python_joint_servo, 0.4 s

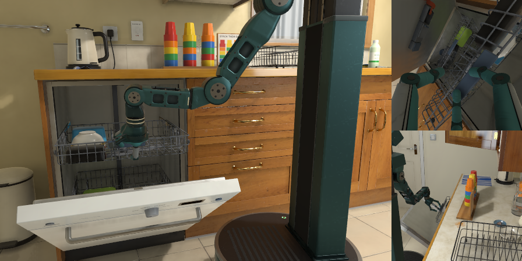R joints -2 28 68 -9 -93 76, 567 -106 618, 20 -73 -66, 18 -63 76, 55, tips 0 -36 152, 32 18 152, -30 18 152. Torso joints 485. Base. Camera 440 983 890, -10 -98 -19, -99 11 -1
arm.servo_j([-0.037, 0.481, 1.184, -0.154, -1.628, 1.325])
arm.gripper.move(0.055)
arm.move_thumb(0.000, -0.036, 0.152)
arm.move_index(0.032, 0.018, 0.152)
arm.move_middle(-0.030, 0.018, 0.152)
torso.move(0.485)
base.move(0.000, 0.000, 0.000)

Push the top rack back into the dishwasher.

arm.servo_j([0.180, 0.536, 1.028, -0.224, -1.429, 1.063])
arm.gripper.move(0.058)
arm.move_index(0.032, 0.019, 0.152)
arm.move_middle(-0.034, 0.021, 0.153)
